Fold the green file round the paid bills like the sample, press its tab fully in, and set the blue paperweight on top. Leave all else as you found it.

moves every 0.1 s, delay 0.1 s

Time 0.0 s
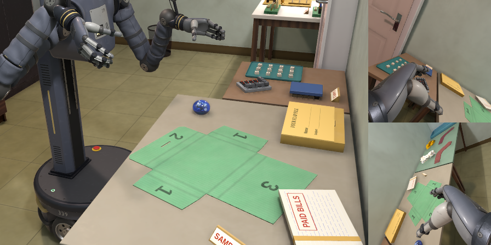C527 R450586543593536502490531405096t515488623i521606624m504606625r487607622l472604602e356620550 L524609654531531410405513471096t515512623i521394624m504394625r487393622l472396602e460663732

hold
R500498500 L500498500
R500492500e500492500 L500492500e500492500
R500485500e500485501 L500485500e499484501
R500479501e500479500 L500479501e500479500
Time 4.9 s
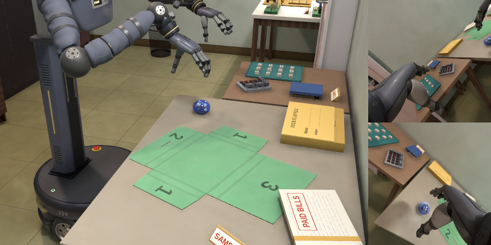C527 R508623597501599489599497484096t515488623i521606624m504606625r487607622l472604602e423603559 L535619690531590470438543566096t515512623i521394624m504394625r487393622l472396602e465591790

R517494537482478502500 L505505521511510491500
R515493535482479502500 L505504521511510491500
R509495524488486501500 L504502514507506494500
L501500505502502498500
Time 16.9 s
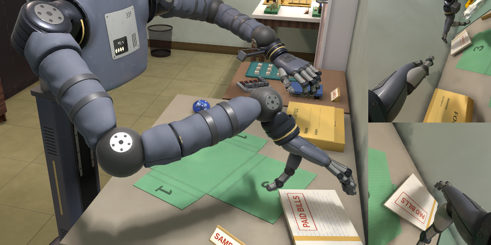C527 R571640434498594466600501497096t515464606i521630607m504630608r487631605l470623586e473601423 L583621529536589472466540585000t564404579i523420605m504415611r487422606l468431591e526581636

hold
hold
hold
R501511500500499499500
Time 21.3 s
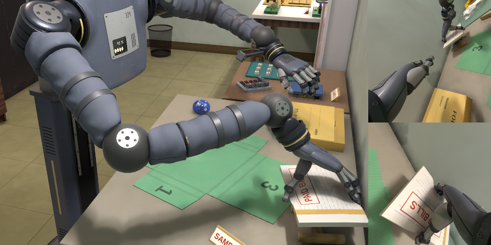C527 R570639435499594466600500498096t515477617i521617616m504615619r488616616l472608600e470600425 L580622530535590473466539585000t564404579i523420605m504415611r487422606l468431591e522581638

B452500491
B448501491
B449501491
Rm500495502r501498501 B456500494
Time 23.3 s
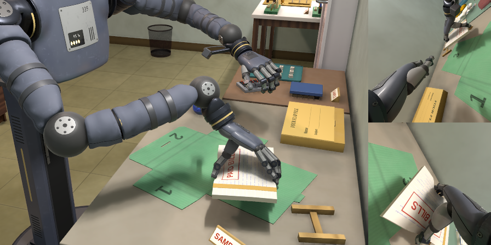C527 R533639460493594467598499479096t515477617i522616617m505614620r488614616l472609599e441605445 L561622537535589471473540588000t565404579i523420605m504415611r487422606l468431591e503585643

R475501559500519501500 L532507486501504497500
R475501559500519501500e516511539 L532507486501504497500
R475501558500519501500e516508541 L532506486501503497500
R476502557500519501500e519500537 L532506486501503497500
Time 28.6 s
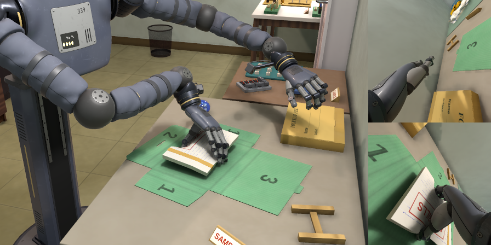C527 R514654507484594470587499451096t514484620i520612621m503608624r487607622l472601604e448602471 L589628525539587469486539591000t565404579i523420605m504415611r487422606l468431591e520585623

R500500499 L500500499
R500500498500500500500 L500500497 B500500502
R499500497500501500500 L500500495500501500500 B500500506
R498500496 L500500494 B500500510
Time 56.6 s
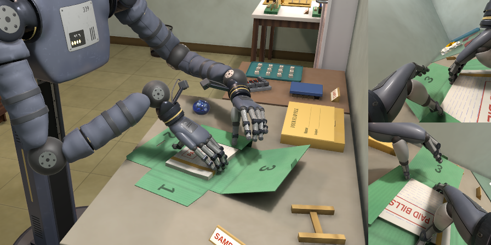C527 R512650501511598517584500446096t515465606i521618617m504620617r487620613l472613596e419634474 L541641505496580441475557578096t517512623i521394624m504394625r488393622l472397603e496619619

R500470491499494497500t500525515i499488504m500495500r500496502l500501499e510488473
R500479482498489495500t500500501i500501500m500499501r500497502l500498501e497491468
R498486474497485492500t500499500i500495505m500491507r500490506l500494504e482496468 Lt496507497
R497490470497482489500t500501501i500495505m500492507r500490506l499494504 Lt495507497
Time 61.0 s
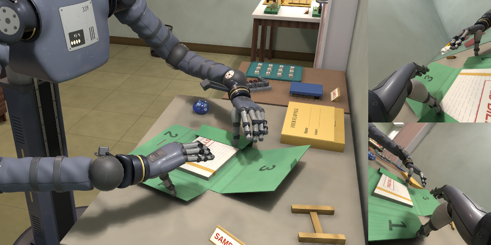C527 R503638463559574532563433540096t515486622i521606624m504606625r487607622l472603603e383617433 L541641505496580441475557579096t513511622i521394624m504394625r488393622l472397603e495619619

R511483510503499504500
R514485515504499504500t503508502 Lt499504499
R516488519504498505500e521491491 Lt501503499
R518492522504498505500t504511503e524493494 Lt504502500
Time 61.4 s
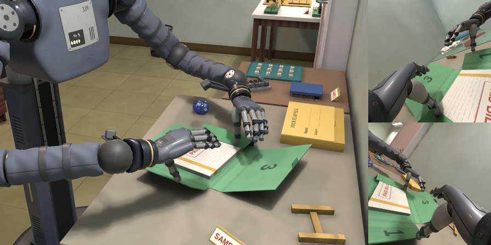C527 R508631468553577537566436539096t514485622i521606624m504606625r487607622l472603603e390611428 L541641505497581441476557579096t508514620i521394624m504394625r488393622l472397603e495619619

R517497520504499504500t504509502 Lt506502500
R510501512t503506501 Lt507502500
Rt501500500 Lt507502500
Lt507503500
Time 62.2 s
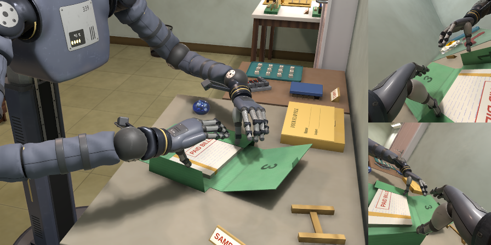C527 R512630474550577540568437537096t517493623i521606624m504606625r487607622l472604603e396611427 L541641506497581441476557579096t511513620i521394624m504394625r488393622l472397603e495619619

Lt509503500
Lt509503500
Rt499499500
R495496500 L499509499498501501500
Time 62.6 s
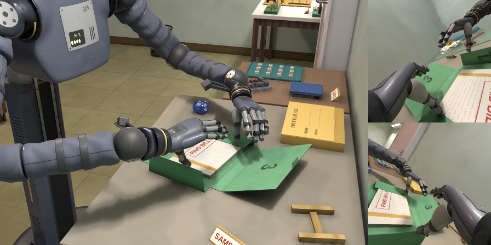C527 R512630474550577540568437537096t517493623i521606624m504606625r487607622l472604603e396611427 L541642505497581441476557579096t516514621i521394624m504394625r488393622l472397603e495619618

R486487501500501502500 L500509500498503501500
R473492497501501504500t499498500 L500509502
R462507491501499505500t499496500 L501509503498501500500t501503499
R460522494501498505500 Lt499503499
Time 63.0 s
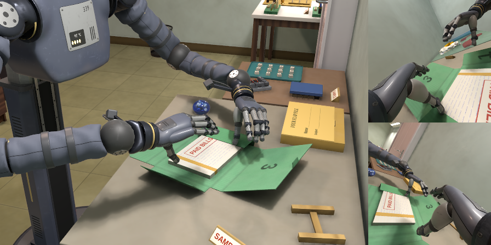C527 R500628473546579540571440536096t515490623i521606624m504606625r487607622l472604603e385605423 L542642506494581441478556580096t521512622i521394624m504394625r488393622l472397603e496619618

R466530502501498505500 Lt497504498
R475532510500498505500 Lt495504498
R483530516500498504500 Lt495504499
R495523522500499503500e503506504 Lt494504499
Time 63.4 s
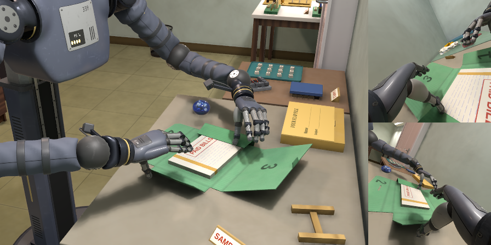C527 R487641477540582542574444538096t515488623i521606624m504606625r487607622l472604603e376607426 L542642506494580441478557579096t521511621i521394624m504394625r488393622l472397603e496619618

R507513526e515507502 Lt493504499
R513503522e518506501 Lt492504498
R512498517e515504501 Lt492504498
R510493513500499501500e513502500 Lt491504498
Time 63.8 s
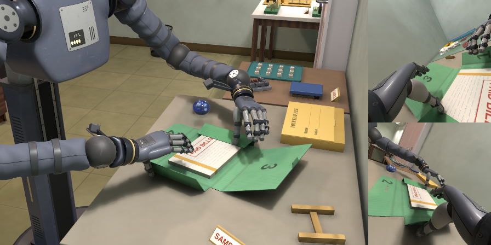C527 R491644486538582542575446538096t515488623i521606624m504606625r487607622l472604603e382609426 L542642506494581441478556579096t519512622i521394624m504394625r488393622l472397603e496619618

R509488512e512501499 Lt490503498
R510487513499498500500 Lt490503498
R511489517498497499500 Lt490503498
R512493520498496500500t501503501 Lt492503499
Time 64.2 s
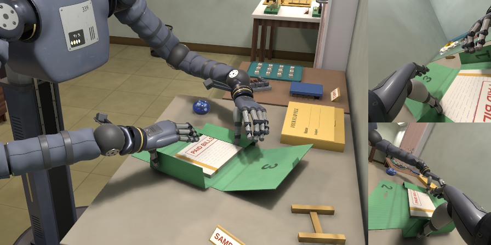C527 R494639492537583542573446542096t514485622i521606624m504606625r487607622l472604603e389610427 L542642506494581441478556580096t514512621i521394624m504394625r488393622l472397603e496619618

R512497520497496500500t501504501
R511499518497496500500t502505502
R510499516498496500500t502506502 L501510500t497502499
R509501514498496500500t502506502
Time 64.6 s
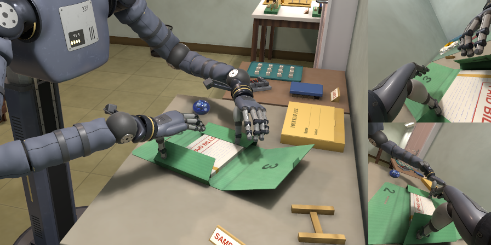C527 R498637500534585541570448548096t514486622i521606624m504606625r487607622l472604603e397614430 L542641506494581441478556580096t512513621i521394624m504394625r488393622l472397603e496619618

R507505512497496499500t502506502 Lt498502499
R504509507497497499500
R501513501499498500500 Lt498503499
R500512499500499500500t500501500 Lt498503499
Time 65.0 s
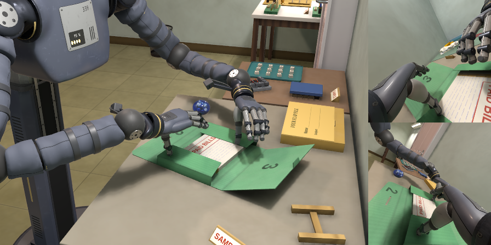C527 R500640504533586539567449554096t516493624i521606624m504606625r487607622l472604603e400615431 L542642507494581441478556580096t513512621i521394624m504394625r488393622l472397603e496619618

Rt500498499
Rt499495498 Lt499503499
hold
Rt499493497
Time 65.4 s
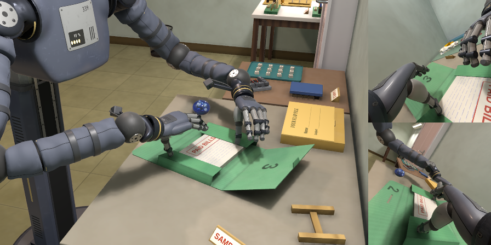C527 R500641504533586539567449554096t517495624i521606624m504606625r487607622l472604603e400615431 L542642507495581441478556580096t514512621i521394624m504394625r488393622l472397603e496619618

Lt499503499
Rt499495498
R501505499500500501500t499496499 Lt500503499
R502507502495500504500t499497500 L503505502498502500500
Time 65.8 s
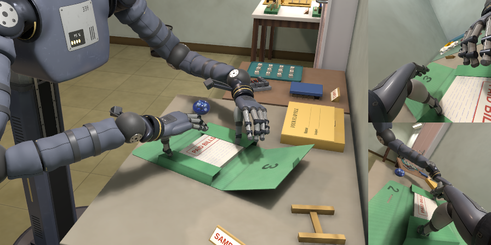C527 R500641504533586539567450554096t517495623i521606624m504606625r487607622l472604603e400615431 L542642507495581441478556580096t514512621i521394624m504394625r488393622l472397603e496619618

R504509504489501508500t499497500 L507500505497503500500
R505510505487501510500 L511493510t499504498
R504511504486501511500 L513486515497499502500e502494509
R503511503486500511500t498495499 L516486521496498503500e501493512
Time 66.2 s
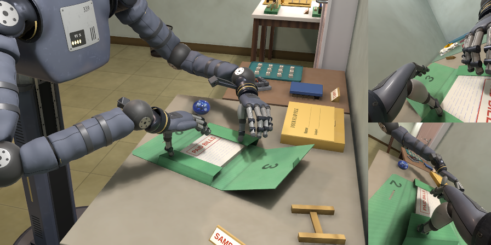C527 R501644505520595522574471561094t517497624i521606624m504606625r487607622l472604603e410616434 L546639511492579440479558579096t515514620i521394624m504394625r488393622l472397603e497618620

R502512503486499511500t498495499 L519489526496497502500
R502513502486500511500t498495499 L520500527497497503500
R502514502485500511500 L519510525497497503500t500499502
R502514501487500510500 L512517515497497502500t501498503
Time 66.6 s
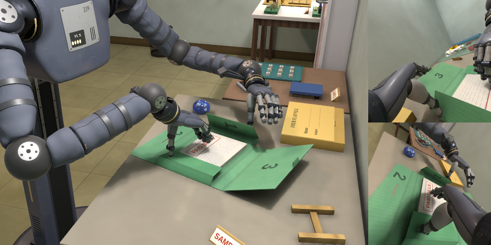C527 R502648506503600501576498565096t516494624i521606624m504606625r487607622l472604603e423614438 L554638522492576435473561574096t514515621i521394624m504394625r488393622l472397603e495617623

R501513500489501509500 L504520504497498502500t501498502
R499511498493500505500 L498515496
R498510497497500503500 L495505491500499501500
L494498489
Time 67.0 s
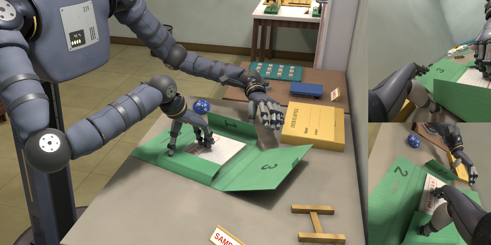C527 R502649506496600491576509564096t515492623i521606624m504607624r487607622l472604603e429613441 L554643521492574433470562572096t515513623i521394624m504394625r488393622l472397603e492620621

L493496489
Rm500499502 L493496489t502498501
L494496490500500500500t503497501
L495498491t504496502
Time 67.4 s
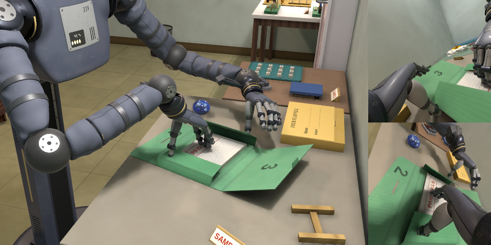C527 R502649507497600492576508564096t515492623i521606624m504607624r487607622l472604603e429613441 L551641518492574433470562573096t512515622i521394624m504394625r488393622l472397603e493620621

L496500492
Rm499499502 L498501494t505495502
Lt506495502
L501498500500500500500t506495502
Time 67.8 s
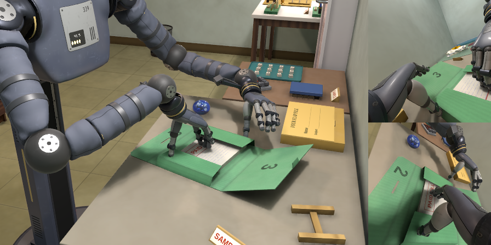C527 R502649507497600492576508564096t515492623i521606624m504606625r487607622l472604603e429613441 L550641516492574433470562573096t513514622i521394624m504394625r488393622l472397603e493620620

Rm500499502 L503495503t505495502
L502489502501501499500t505495502
Rt500501500 L499485498502502498500
L495487491502503498500e510490503
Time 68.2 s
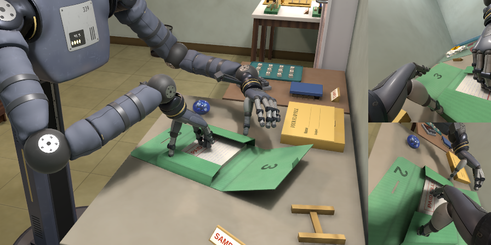C527 R502649506497600492576508564096t515492623i521606624m504607625r487607622l472604603e429613441 L550636516492575435473561574096t518509624i521394624m504394625r488393622l472397603e495618622

Rm499499502 L491490484503503498500t498502499e510492500
L490498484503503498500t497503499e507497496
L491507487503503497500t497503499
L494513490502502498500
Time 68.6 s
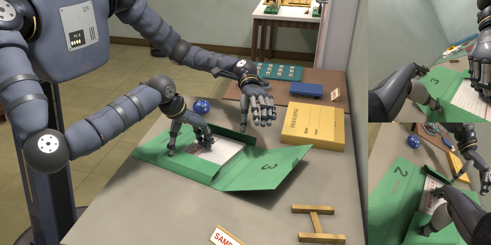C527 R502648506497600492576507564096t515492623i521606624m504607626r487607622l472604603e429613441 L545635511492579439479559578096t515512623i521394624m504394625r488393622l472397603e498616621

L496514493501502499500
L498516496
Rt501500500 L500517497
Rm499499501 L501512499
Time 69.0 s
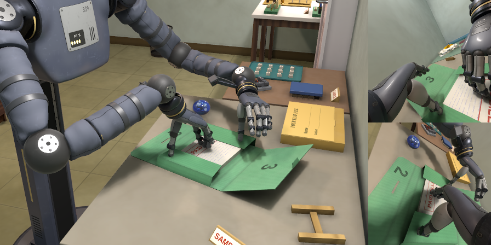C527 R502648506497600492576507564096t515492623i521606624m504607626r487607622l472604603e429613441 L544640508492579439481558579096t516511623i521394624m504394625r488393622l472397603e497618618

L500512500t499502499
L501511499
Rm500498501 Lt498506498
L501510498499500500500i500501500
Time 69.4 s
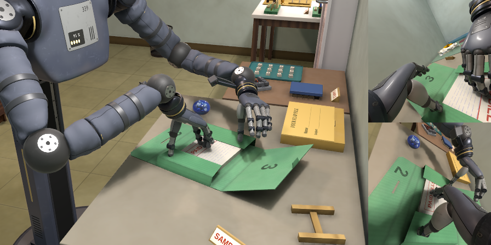C527 R502649507497600492576508564096t515491623i521606624m503607625r487607622l472604603e429613441 L544640509492580441481557580096t516509624i521394624m504394625r488393622l472397603e497618618

R498506496503500500500 L499506494501504499500t497516492i500491495m500492495r500492495l500493495
R497501494509499496500 L496502489503510498500t497524487i500481489m500487492r500484489l499484487
R496495493512499493500m501498500 L493501488503513497500t500533475i500478484m500480486r500481487l498481483
R495493493513500491500m501500499 L491500490503514497500t503529472
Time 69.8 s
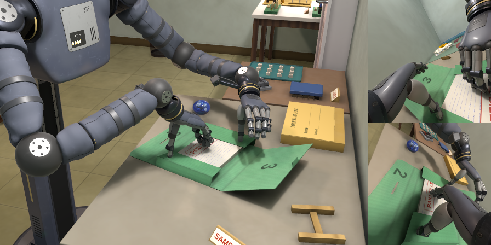C527 R501647505504600503576495565096t517492623i521606624m504605626r487607622l472604603e422614438 L542641505488583446492553584096t514531612i521377614m504381617r487378612l472384594e501617614

R495493494514500490500m500501499 L490500492504514496500t496518477i500493493m500489491r500491493
R496493494514500489500 L491502493505514496500
R496494493514501489500 L490504493507514496500t496512485r500497497l499496496
R495494492514501489500 L489505492508514495500
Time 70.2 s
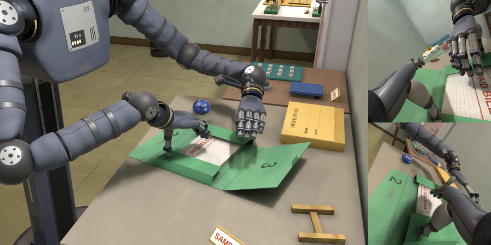C527 R500643504520595522573471562096t517493623i521606624m504606625r487607622l472604603e409615434 L537642503482588457514546588096t513538605i521371607m504370608r487370605l470378587e506614607

R495494492514501489500 L489506493508514494500t495511485l499497496
R495496492514501490500t499499500 L488507494508514494500t497511486
R497498494510501493500 L488507495508514493500t500511486
L488508496508514493500t504512487
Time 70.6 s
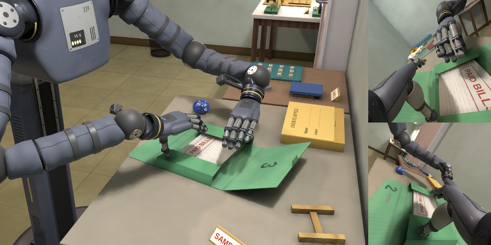C527 R499640502533586538568450554096t517494623i521606624m504606625r487607622l472604603e399615431 L532645501484595472537532587096t508537604i521371607m504370608r487369604l469375583e511611600

L489508497508512493500t506512487
Rt498498500 L490508498508510493500t507512488
L493509498508507494500t506511488
L496510497508503495500t506511488
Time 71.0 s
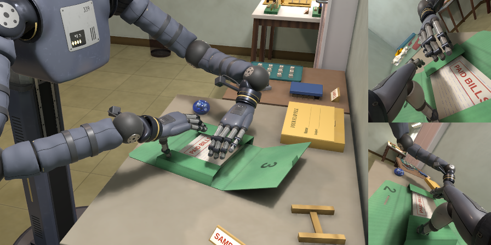C527 R499640502533586539568450553096t517494624i521606624m504606625r487607622l472604603e398615431 L528649500491599486553517583096t513537604i521371607m504370608r487369604l469375583e513609595

Rt498499499 L498511498508500495500
Rt497498499 L500511499508499495500t504510489
L500512500505500497500
R500500499 L500512500t503510489
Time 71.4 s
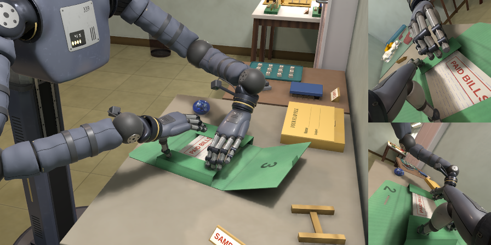C527 R499641502533586539568450553096t516494623i521606624m504606625r487607622l472604603e398615431 L528653500497600496554504584096t515538604i521371607m504370608r487369604l469375583e514608592

R500490500 L499510501
R500477500t500496500 L499510501t502509490m499501502
R498475506500503500500t501496500
R494481514501506499500t501497500 Lm499501503
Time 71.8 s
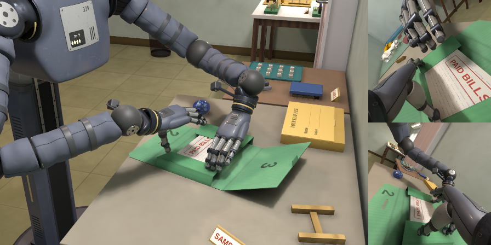C527 R498633503534586538569450552096t514489623i521606624m504606625r487607622l472604603e399614430 L528653500498600496555504584096t516538604i521370607m505369606r487369604l469375583e514608592

R489489525502510497500 Lt501509491
R484496534502514496500
R483500537502516496500 Lt500509491m499502503
R485502536502517495500
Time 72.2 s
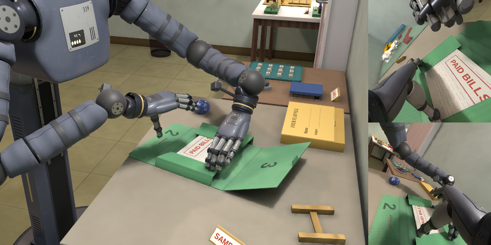C527 R492630517545583533575444537096t515488623i521606624m504606625r487607622l472604603e390630449 L528653500498600496555505584096t516538604i521370607m504368607r487369604l469375583e514608592

R488505535501517495500 Lm499503504
R490508534500517495500 Lt500508491
R492511532500516496500 Lt499508491m499504503
R493514529500515496500
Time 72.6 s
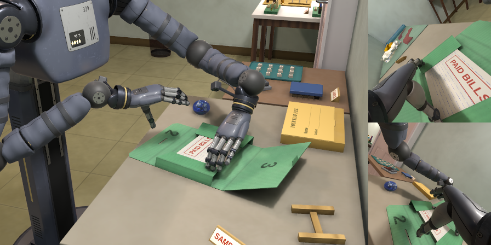C527 R488633532558579521577439516096t515488623i521606624m504606625r487607622l472604603e373639487 L528653500498600495555505584096t516538604i521370607m504368608r487369604l469375583e514608592

R497519520500510497500 Lm499504503
R500524511
R502518503 Lm499505503
R502507499
